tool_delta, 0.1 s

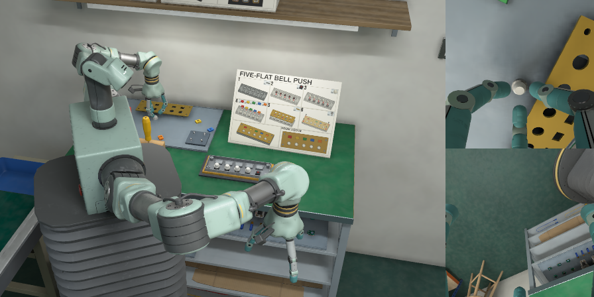R 147 977 872, 0 100 0, -30 0 96, 142, tips 0 -82 147, 71 41 147, -71 41 147. L -294 1210 1886, 0 100 0, -62 0 79, 26, tips 0 21 147, 18 -10 147, -18 -10 147. Base. Camera 1254, 0 60 80, 100 0 0

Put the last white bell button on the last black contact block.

R500500500500500500500 L500499500500500500500t500500500i500500500m500500500 B500500500
